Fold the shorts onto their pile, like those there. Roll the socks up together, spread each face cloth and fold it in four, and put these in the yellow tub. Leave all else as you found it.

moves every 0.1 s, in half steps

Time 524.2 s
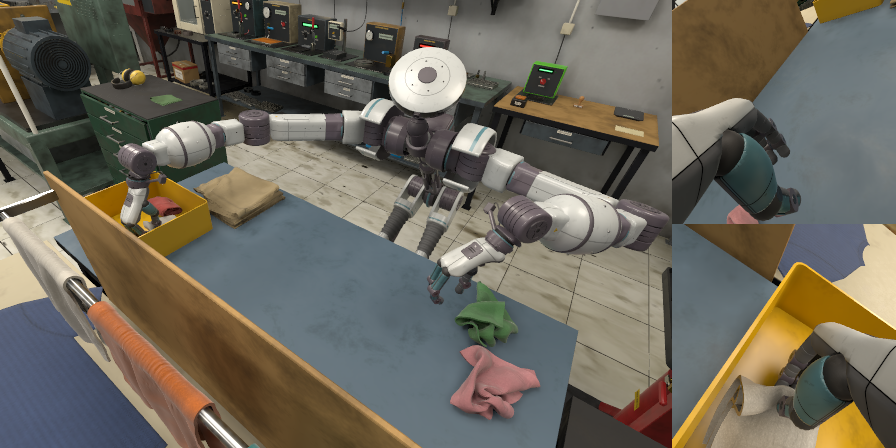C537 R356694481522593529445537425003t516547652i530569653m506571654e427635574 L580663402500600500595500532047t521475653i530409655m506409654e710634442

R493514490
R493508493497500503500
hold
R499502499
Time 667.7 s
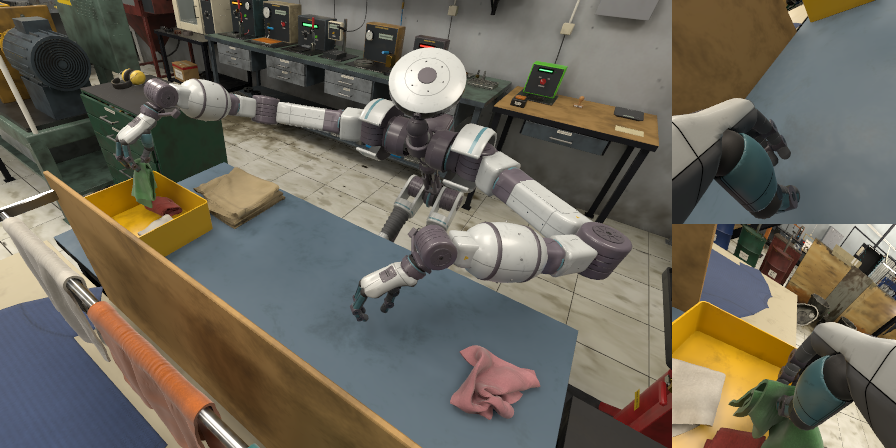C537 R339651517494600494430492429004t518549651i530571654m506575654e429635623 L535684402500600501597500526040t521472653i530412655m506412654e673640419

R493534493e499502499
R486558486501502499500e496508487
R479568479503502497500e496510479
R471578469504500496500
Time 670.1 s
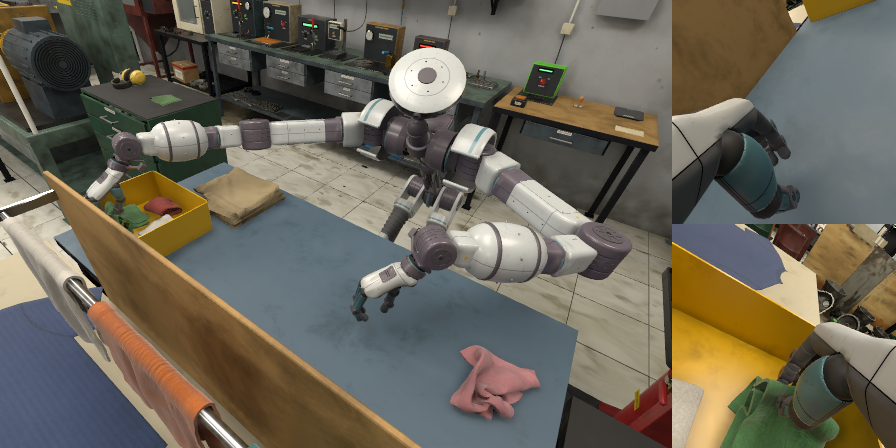C537 R316689494500600500432500427004t518548651i530571654m506575654e427642576 L535684402500600501597500526040t521472653i530412655m506412654e673640419

R513450513
R514450514
R514450517
R516448518
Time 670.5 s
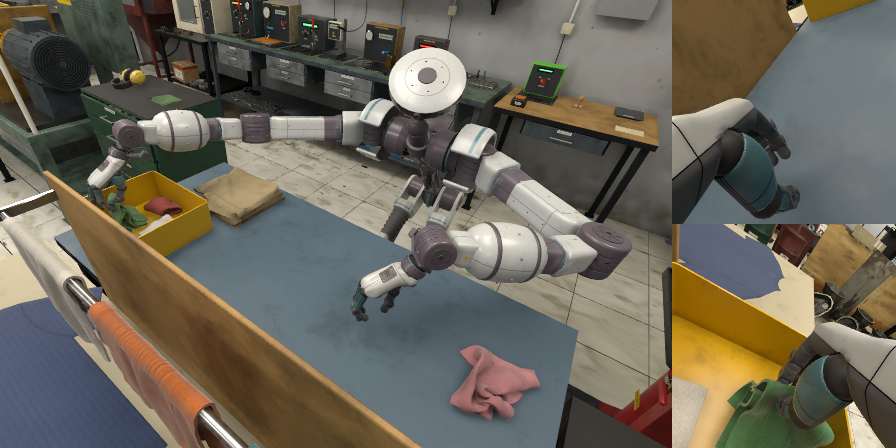C537 R319680497499600501432500427005t518548651i530571654m506575654e426638583 L535684402500600501597500526040t521472653i530412655m506412654e673640419

R519444521
R523450525
R523458528
R524472529e499490552
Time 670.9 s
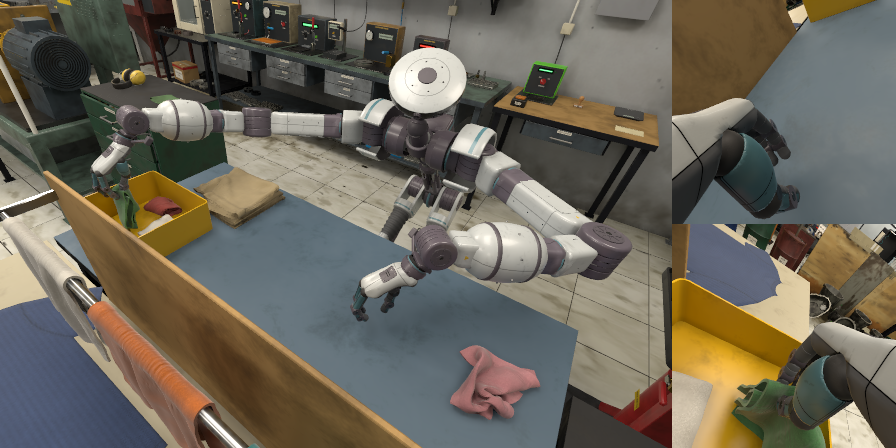C537 R324669502499600500432500427004t518548651i530571654m506575654e426636592 L535684402500600501597500526040t521472653i530412655m506412654e673640419

R526482531
R530490535
R533494538
R531496537
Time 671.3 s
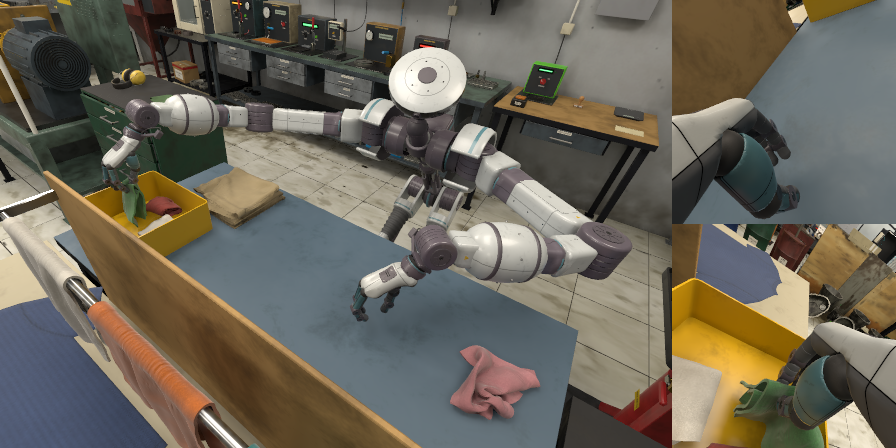C537 R330667509499600501432500427005t518548651i530571654m506575654e426636605 L535684402500600501597500526040t521472653i530412655m506412654e673640419

R529498534
R521500524
R516500515
R509498508
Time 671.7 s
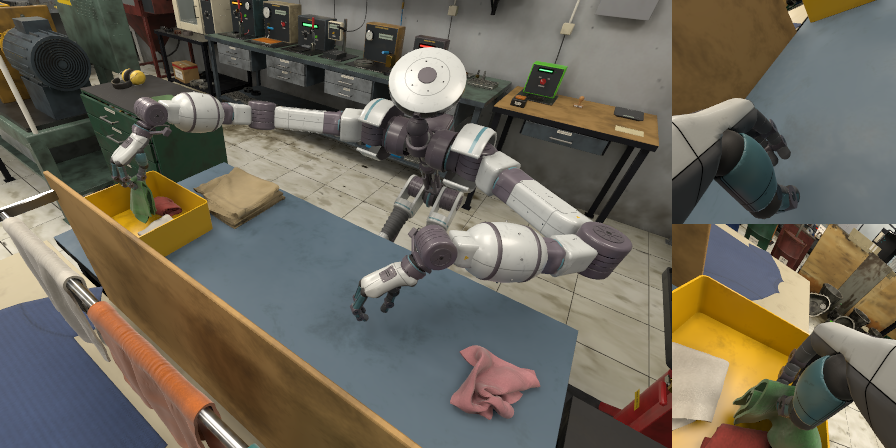C537 R334667514499600500432500427005t518548651i530571654m506575654e427637614 L535684402500600501597500526040t521472653i530412655m506412654e673640419

hold
R500500500
hold
hold
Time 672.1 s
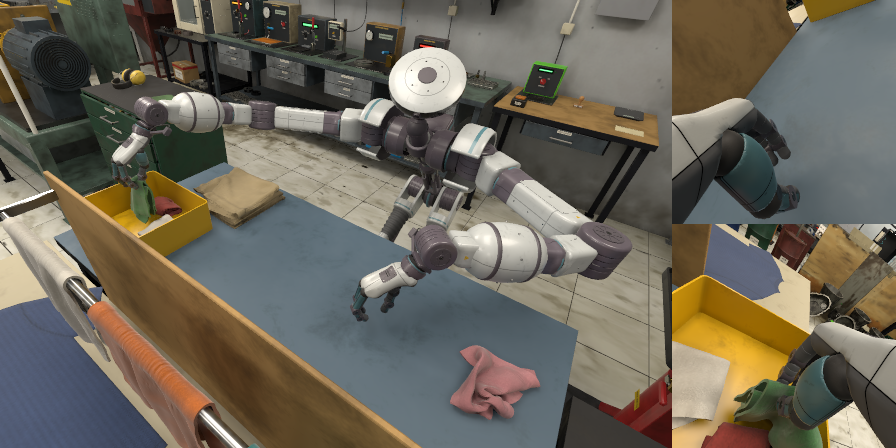C537 R334667514500600500432500427005t518548651i530571654m506575654e427637614 L535684402500600501597500526040t521472653i530412655m506412654e673640419

hold
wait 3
R503504503
R504510507
R504520507
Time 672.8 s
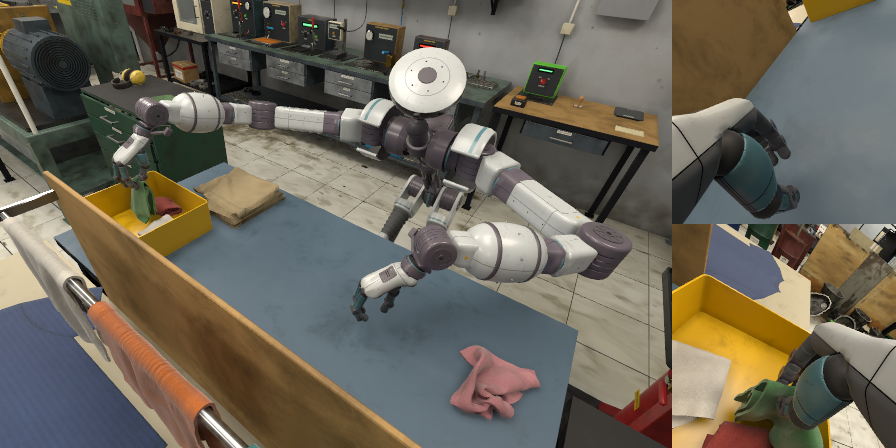C537 R334668514500600500432500427005t518548651i530571654m506575654e428637615 L535684402500600501597500526040t521472653i530412655m506412654e673640419

R500526503
R486532483
R467534462e494500449
R454534444
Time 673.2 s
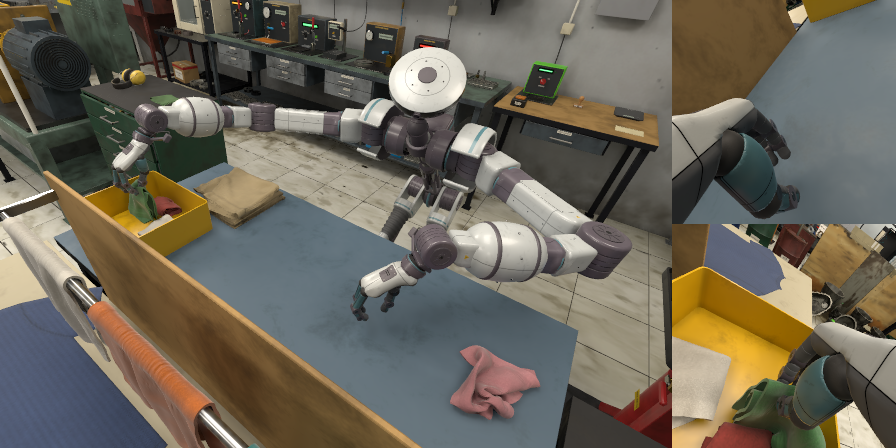C537 R332674512500600500432500427004t518548651i530571654m506575654e427639611 L535684402500600501597500526040t521472653i530412655m506412654e673640419

R449528435
R447530434497500503500
R446532435494500506500
R450538442493500510500
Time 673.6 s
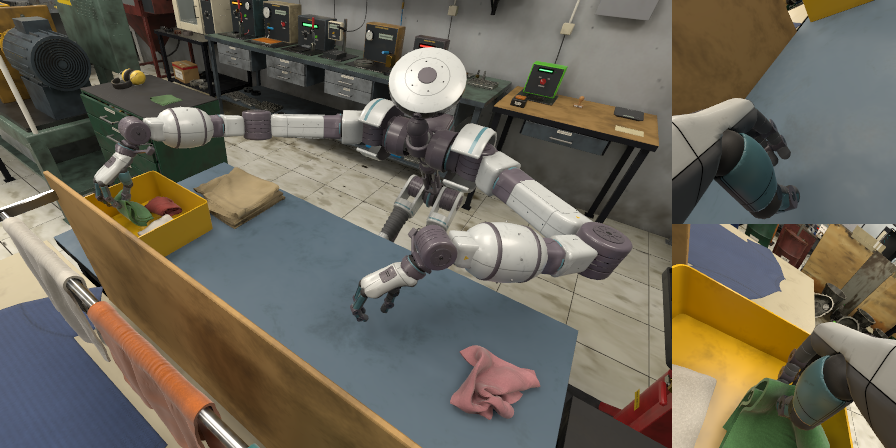C537 R321680499500600499432499426004t518548651i530571654m506575654e426639590 L535684402500600501597500526040t521472653i530412655m506412654e673640419

R457542447492500511500
R463546458490502513500
R470546468490502510500
R479542476492500509500
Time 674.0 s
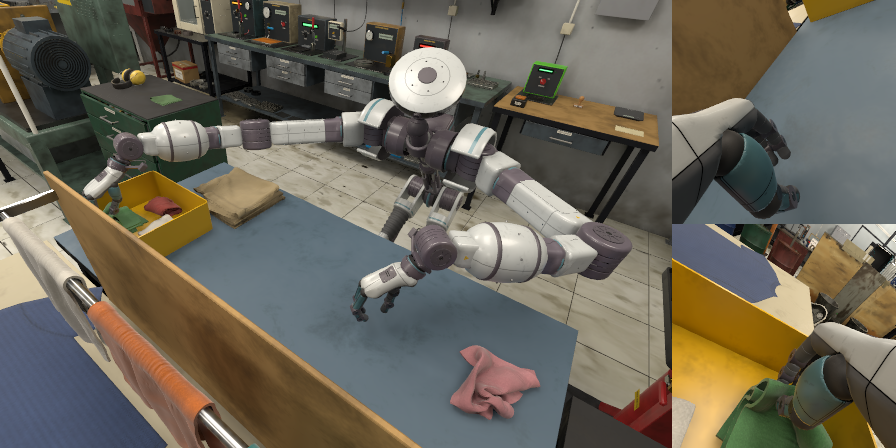C537 R314689490494600493433490427004t518548651i530571654m506575654e427643577 L535684402500600501597500526040t521472653i530412655m506412654e673640419

R486534483496500507500
R491524492497500506500
R496516499
hold
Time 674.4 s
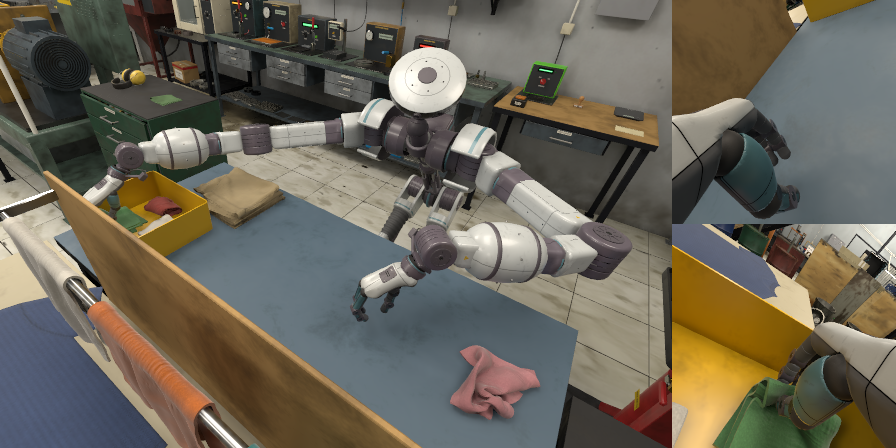C537 R312694487491599490433486427004t518549651i530571654m505575655e428646574 L535684402500600501597500526040t521472653i530412655m506412654e673640419

hold
hold
Rt506521492i499485494
R503500503t505510497i499492497m501494498
Rt504495501i499502500m500500499
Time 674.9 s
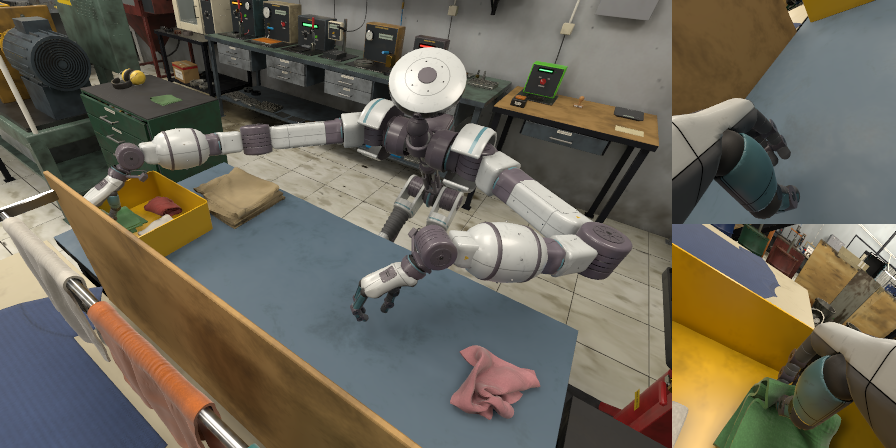C537 R312694487491599490433486427005t518548651i530571654m506576655e428646574 L535684402500600501597500526040t521472653i530412655m506412654e673640419

R503498506t503493502i500503501m500499500
R504498504t504489502i500507501m500503500
R504498504i500504500m500502500
R504498504t501493501i500505500m500504500
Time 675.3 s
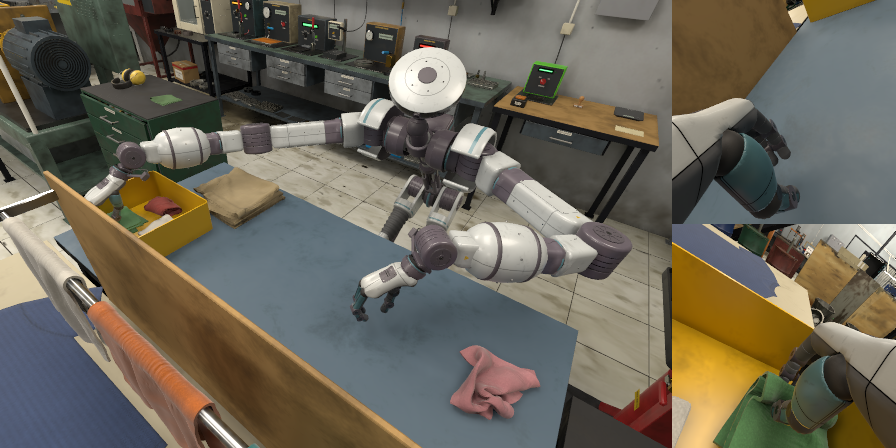C537 R312694488490599490433486427019t522538653i530578655m506578655e427647577 L535684402500600501597500526040t521472653i530412655m506412654e673640419

R504498504t499500500i500501500m500501500
R504498504t499498500i500503500m500503500
R504498504t499500500i500501500m500501500
R501494501t500496500i500504500m500504500
